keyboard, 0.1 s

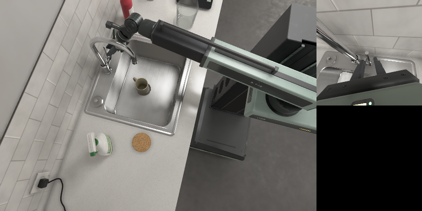R -264 955 537, -61 79 -6, -9 1 100, 32. Camera 1979, -1 97 24, 100 1 0

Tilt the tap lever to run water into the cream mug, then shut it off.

> a8 s1
